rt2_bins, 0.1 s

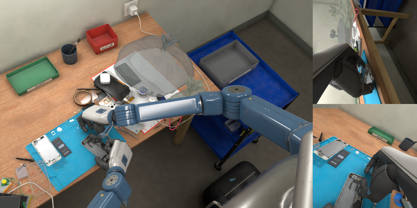R 753 139 9, -4 27 -96, 98 21 2, 9, tips 24 45 155, 25 88 156, 9 62 106, -14 57 94, -30 55 85. L 639 126 19, 73 19 -66, -26 96 -1, 39, tips 19 -24 176, 21 -105 178, 9 -62 94, -14 -59 85, -30 -58 76. Camera 178 408 1323, 35 -40 -85, -59 -79 13

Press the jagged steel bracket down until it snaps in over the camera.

0 128 128 127 128 128 128 239 128 128 128 128 128 128 128 128 128 128 128 128 128 128 128 128 128 128 128 128 128 211 128 128 128 128 128 128 128 128 128 128 128 128 128 128 128
